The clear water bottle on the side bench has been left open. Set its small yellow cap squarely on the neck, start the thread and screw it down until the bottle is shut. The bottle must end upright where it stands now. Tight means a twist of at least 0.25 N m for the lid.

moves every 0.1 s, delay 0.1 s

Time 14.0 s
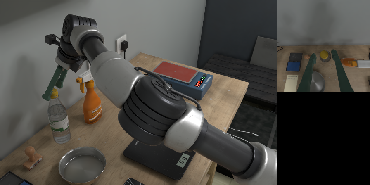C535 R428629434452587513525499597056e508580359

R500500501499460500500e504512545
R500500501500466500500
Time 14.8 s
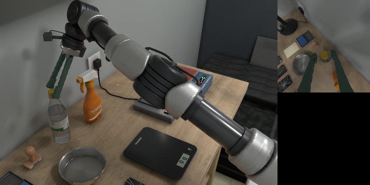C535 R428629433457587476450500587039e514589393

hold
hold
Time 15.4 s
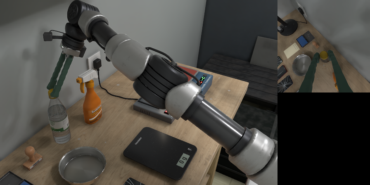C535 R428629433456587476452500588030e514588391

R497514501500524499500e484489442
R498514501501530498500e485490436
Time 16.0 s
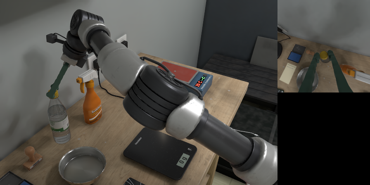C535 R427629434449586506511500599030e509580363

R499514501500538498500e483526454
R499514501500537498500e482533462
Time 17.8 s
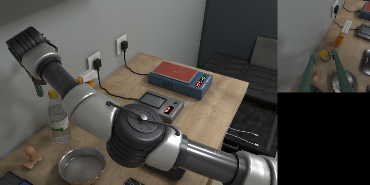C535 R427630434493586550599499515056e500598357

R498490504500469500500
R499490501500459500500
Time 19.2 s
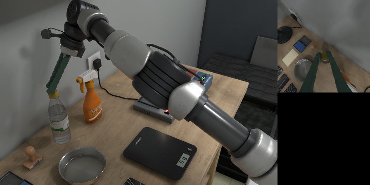C535 R426626433453587483465499594015e514582385

R499512502500504499500
R499514502500509499500
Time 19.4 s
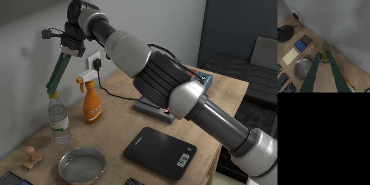C535 R426627433453587483464499593015e514582385

R498517502500515499500
R498519502500521499500e486495453
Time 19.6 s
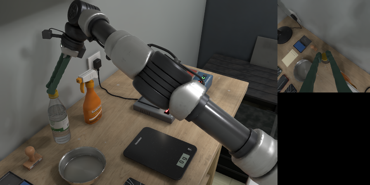C535 R426627433452586485469499595015e514581382

R498522503499526498500e486499449
R497525503499529498500e486503449
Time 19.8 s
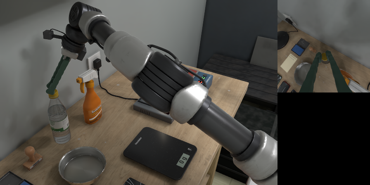C535 R426627433449586492483499599015e513578376

R497527503500529497500e486508451
R497530503499529497500e485513454
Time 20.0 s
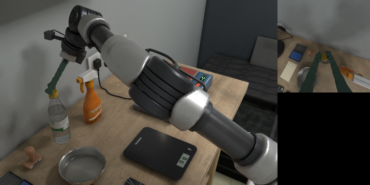C535 R426627433448585500498499600015e512577368

R497530503499529497500e483518457
R498530503499529497500e482523461
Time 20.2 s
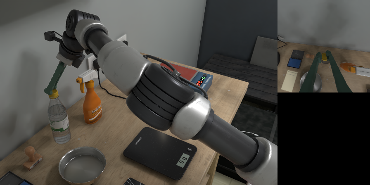C535 R426627434449585514525499597015e510577361

R498529503498530497500e482527465
R498529504498530497500e482531471
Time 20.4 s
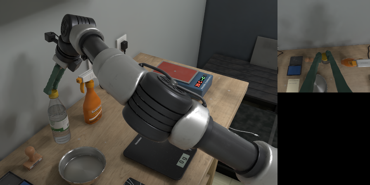C535 R426627434453585524544499590015e509579355

R498529504498530497500e482534476
R499529504498530498500e483535482
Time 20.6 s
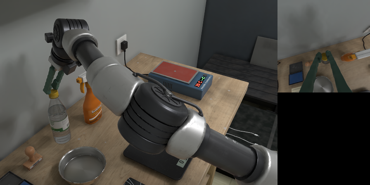C535 R426627434459585533562500579015e506582351

R499529504498530498500e483537488
R499529503498529498500
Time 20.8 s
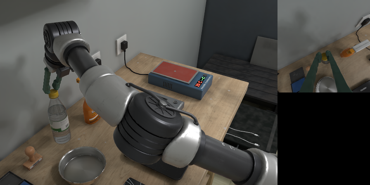C535 R427627435466585540577500564015e504586349

R499529503498527498500
R499529503497523498500
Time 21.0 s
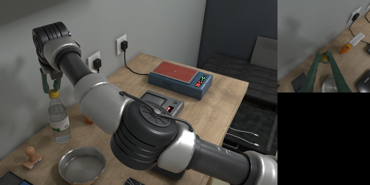C535 R427627435475585546588500548015e502590349

R499529503497518499500
R498529503498514499500
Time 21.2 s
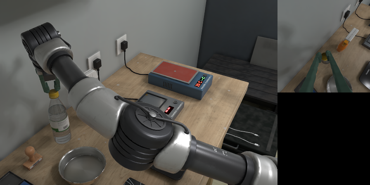C535 R427627435483585549594500533015e501593352

R498529503
hold
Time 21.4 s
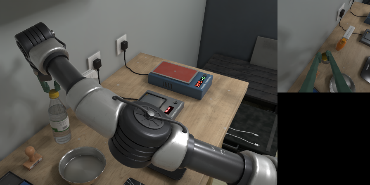C535 R427627435487585551597500524015e501595355

hold
R498524502
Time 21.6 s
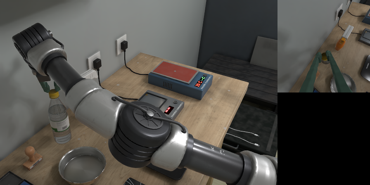C535 R428627435488585552597500523015e501595355

R499518501
R499512500497503499500
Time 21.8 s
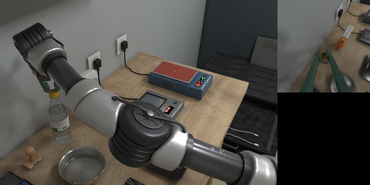C535 R428627435488585551597500523015e501595355

R500506500
R500500500
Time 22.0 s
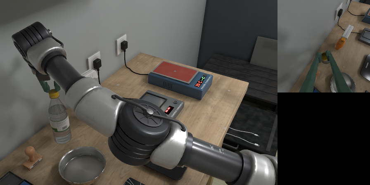C535 R428627435489586550598500522015e501594356

R502495500499501500540
R508490498500501500540
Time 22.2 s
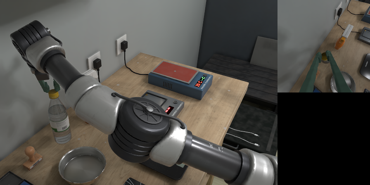C535 R427627435490586549598499521015e501594357

R516487494500500500540e499497472
R525488488500500500540e502495454
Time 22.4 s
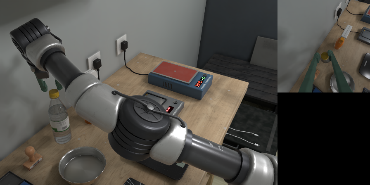C535 R429625434490587549598499521042e502593356

R534491484500501500536
R539493482
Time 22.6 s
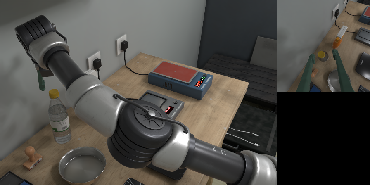C535 R433622432490586549598500521074e502591349

R539495484
R533498487e509498457
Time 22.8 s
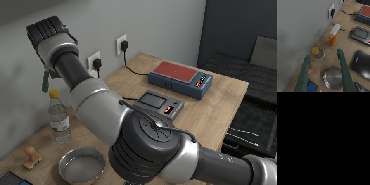C535 R442621428489586549598500521096e504587338

R525499490
R513499495
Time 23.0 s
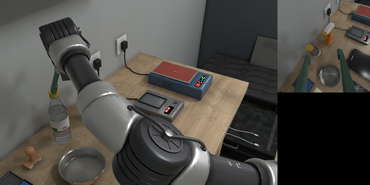C535 R449621424489586549598500521096e507585330

R505499500
R501501502500500499500
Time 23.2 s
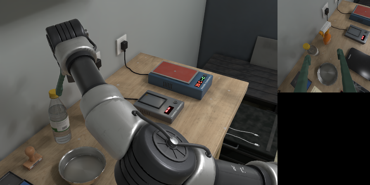C535 R452620423489586549598500521096e508584327

hold
hold
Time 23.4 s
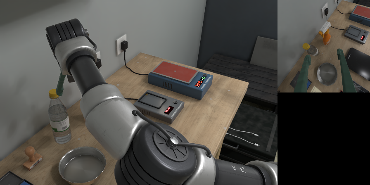C535 R452620423490586549598500521096e508584327

hold
hold
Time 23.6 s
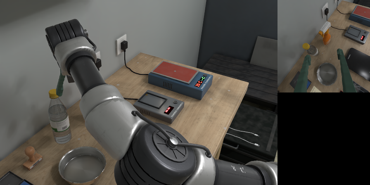C535 R452621423490586549598499521096e508584327

hold
hold
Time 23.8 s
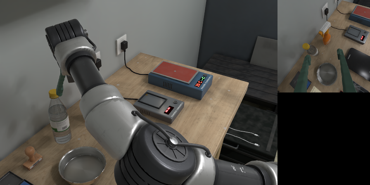C535 R452621423490586549598499521096e508584327

hold
hold
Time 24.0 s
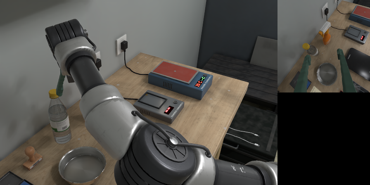C535 R452621423490586549598499521096e508584327

hold
hold
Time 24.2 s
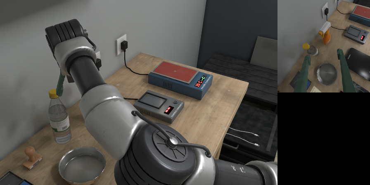C535 R452621423490586549598499521096e508584327

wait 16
R501499501
done
